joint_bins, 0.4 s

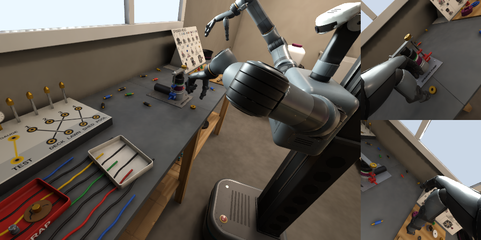R joints 49 101 -8 94 -82 92 -164, 479 -355 295, 0 0 -100, 100 0 0, 96, tips 17 -13 122, 29 106 123, 6 107 125, -18 107 121. L joints 102 64 -87 135 64 -61 79, 480 -21 83, 3 -2 -100, -90 44 -4, 49, tips 17 -14 124, 27 -80 125, 6 -79 125, -13 -40 67. Torso joints 498. Base. Camera 365 735 442, 18 -80 -57, -94 -30 13

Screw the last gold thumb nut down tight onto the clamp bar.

128 128 128 128 128 128 128 255 128 128 128 128 128 128 128 128 128 128 128 128 116 124 120 130 106 130 137 131 128 128 128 128 128 128 128 128 128 128 128 128 128 128 128 128
